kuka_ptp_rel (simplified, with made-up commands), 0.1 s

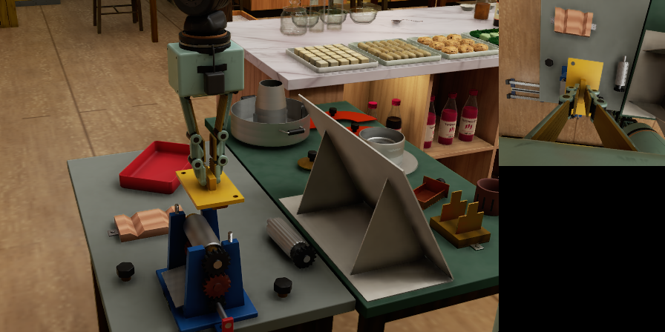R joints 44 29 115 1 37 -135, 516 -458 242, 0 2 -100, -100 -1 0, 13. Torso joints 160. Base. Camera 811 558 756, -31 -85 -43, -94 34 1

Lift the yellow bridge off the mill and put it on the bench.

PTP_REL {A1 1.75, A2 0.53, A3 -0.92, A4 -0.02, A5 0.38, A6 -1.73}
GRIP(0.0)
